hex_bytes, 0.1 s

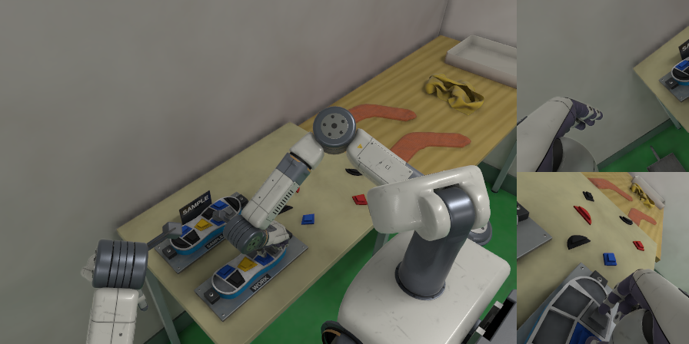R -4 949 696, 2 100 4, 64 -5 77, 18, tips 15 24 124, 15 70 125, 6 44 73, -10 40 65, -22 39 59. L -281 697 431, 0 100 0, 69 0 -72, 96, tips 15 12 123, 21 -106 124, 4 -106 125, -13 -107 122, -28 -104 102. Camera 1010, -2 68 73, 100 4 0

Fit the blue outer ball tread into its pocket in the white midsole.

81482979B80A7F67E4B8D8017F3801800800800800800800800800800800800800800800800800800800000800800800800800800800800800800800800800800800
